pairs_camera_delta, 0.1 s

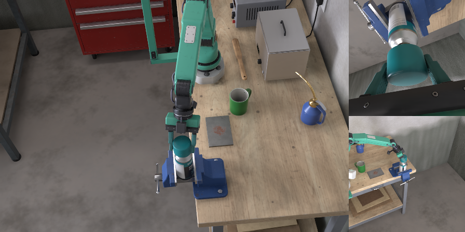R 27 110 1570, -2 91 41, 98 9 -16, 64. Camera 1564, -7 -60 -80

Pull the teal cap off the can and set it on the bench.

position x=-1 y=-10 z=-13 grip=-14
